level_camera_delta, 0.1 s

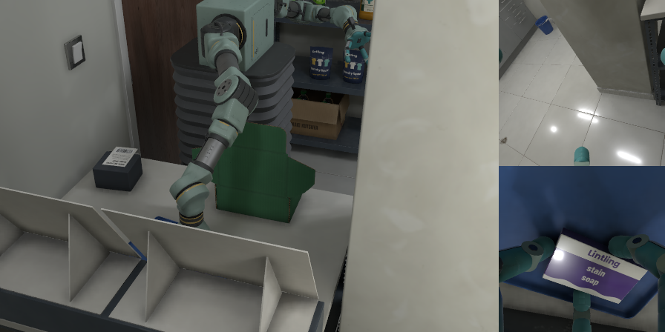R -149 1032 1142, 0 100 0, 83 0 -55, 57, tips 0 -36 146, 31 18 147, -32 18 146. L 422 793 1975, 27 35 -90, -95 -4 -30, 142, tips 0 82 147, 71 -41 147, -71 -41 147. Base. Camera 1051, 0 54 84, 100 1 0

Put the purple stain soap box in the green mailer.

R500498500500500500482t500508497i489494496m512493496 L500500500 B500500500
